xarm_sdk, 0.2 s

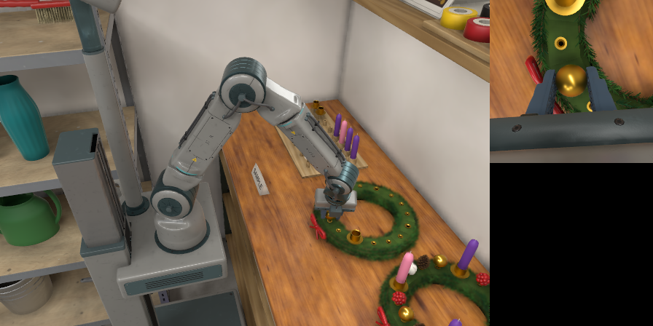R 504 -60 67, 11 32 -94, 94 -33 0, 33. Base. Camera 84 -814 909, 16 78 -61, 97 -22 -2
arm.set_servo_cartesian([504.4, -60.2, 67.0, -179.9, -20.0, 70.7])
arm.set_gripper_position(256)
base.move(0.0, 0.0, 0.0)

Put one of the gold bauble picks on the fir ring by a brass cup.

arm.set_servo_cartesian([504.5, -60.2, 65.9, -179.9, -20.0, 70.6])
arm.set_gripper_position(372)
base.move(-0.1, 0.0, 0.0)
